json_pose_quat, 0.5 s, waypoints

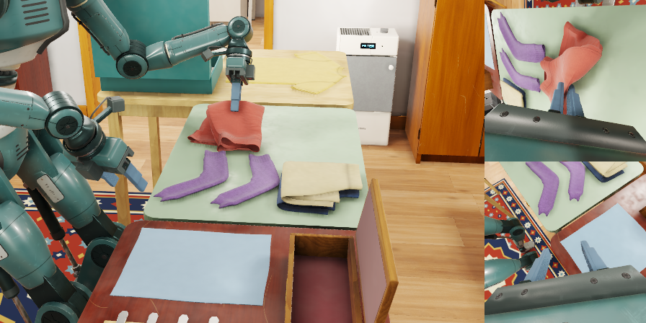R 358 -237 870, 28 51 -81, 94 -34 11, 59. L 456 311 819, 3 -52 -86, -3 85 -52, 7. Base. Camera 763 -1235 1414, -17 89 -43, 98 18 0
{"right": {"position": [0.358, -0.237, 0.870], "rotation": [0.130, -0.769, -0.561, -0.277], "gripper": 0.059}, "left": {"position": [0.456, 0.311, 0.819], "rotation": [0.009, -0.016, 0.963, -0.269], "gripper": 0.007}, "base": [0.000, 0.000, 0.000]}

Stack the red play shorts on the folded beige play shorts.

{"left": {"position": [0.485, 0.255, 0.921], "rotation": [0.054, -0.167, 0.939, -0.295], "gripper": 0.005}}
